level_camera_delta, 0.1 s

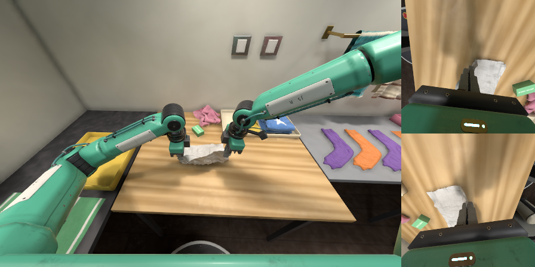R 108 452 354, -17 99 1, 2 1 -100, 2. L -85 463 349, 0 100 2, -2 -2 100, 2. Base. Head 0 43. Camera 1335, 0 69 73, 100 0 0

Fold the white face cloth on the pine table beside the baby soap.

R500499519492500500498 L498498516492500499499 B500500500
